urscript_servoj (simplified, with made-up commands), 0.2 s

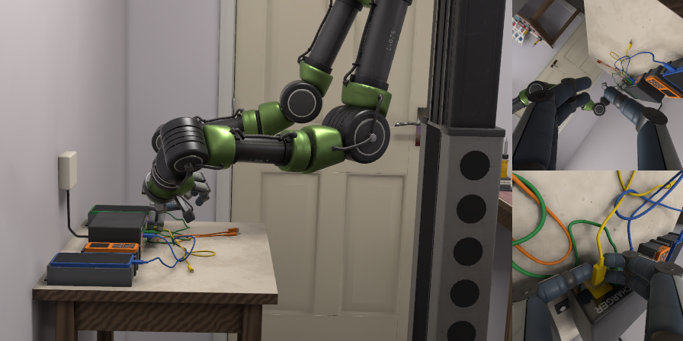R joints 1 15 63 -4 -72 -93, 567 -157 852, 7 59 -81, -10 81 58, 10, tips 0 -14 128, 12 13 130, -12 14 131. L joints 25 7 88 48 -91 -166, 468 213 1017, -27 -86 -44, 85 0 -52, 17, tips 0 17 146, 12 -16 147, -12 -17 146. Torso joints 788. Base. Camera 393 1727 1347, -4 -98 -17, -100 3 3
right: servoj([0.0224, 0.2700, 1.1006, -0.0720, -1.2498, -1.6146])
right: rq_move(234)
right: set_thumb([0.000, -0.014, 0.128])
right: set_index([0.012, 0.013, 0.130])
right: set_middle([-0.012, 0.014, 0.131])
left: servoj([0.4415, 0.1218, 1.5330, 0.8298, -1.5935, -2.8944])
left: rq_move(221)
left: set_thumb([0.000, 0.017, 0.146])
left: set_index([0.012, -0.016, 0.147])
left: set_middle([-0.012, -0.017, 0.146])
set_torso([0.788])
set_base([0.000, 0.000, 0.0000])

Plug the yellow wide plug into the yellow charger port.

right: servoj([0.0250, 0.2865, 1.0787, -0.0716, -1.2411, -1.6131])
right: rq_move(255)
right: set_thumb([0.000, -0.012, 0.127])
right: set_index([0.012, 0.011, 0.129])
right: set_middle([-0.012, 0.011, 0.129])
left: servoj([0.4395, 0.1252, 1.5277, 0.8288, -1.5916, -2.8937])
left: set_index([0.012, -0.016, 0.146])
left: set_middle([-0.012, -0.016, 0.146])
set_base([0.000, 0.000, -0.0001])
